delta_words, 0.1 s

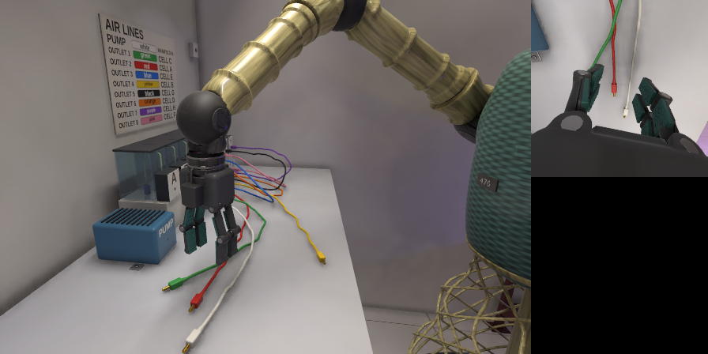R -99 280 490, 0 100 0, 87 0 -50, 60. Base. Camera 379, 0 29 96, 100 -1 0

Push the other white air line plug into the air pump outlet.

R down 8 near 52 ccw 6 B500500500
